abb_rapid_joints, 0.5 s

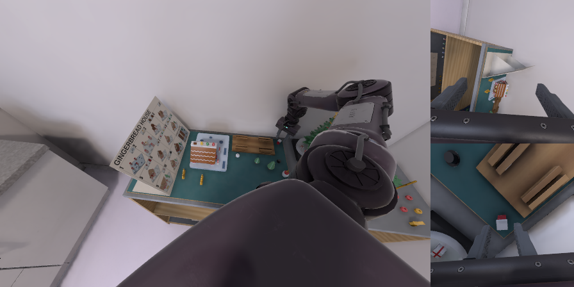R joints 85 83 -126 57 -54 20 155, 304 -695 64, 0 0 -100, 99 10 0, 37. L joints 105 146 -87 122 -72 47 138, 263 438 365, 66 -56 -50, 45 -23 86, 110. Torso joints 860. Base. Head -38 52. Camera 111 -47 714, 48 -38 -79, -61 -79 0
T_ROB_R: MoveAbsJ [85.1,83.4,-125.8,57.3,-53.9,19.9,154.8], vmax, fine, tool0;
T_ROB_R: g_MoveTo 36.5;
T_ROB_L: MoveAbsJ [105.3,145.6,-86.5,122.2,-72.0,47.4,137.8], vmax, fine, tool0;
T_ROB_L: g_MoveTo 110.0;
Set_torso [860.2];
Set_base [0.0,0.0,0.0];
Set_head [-37.9,52.0];

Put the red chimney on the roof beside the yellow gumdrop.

T_ROB_R: MoveAbsJ [81.9,82.1,-126.1,56.8,-50.3,21.7,157.5], vmax, fine, tool0;
Set_base [0.0,-0.1,0.0];
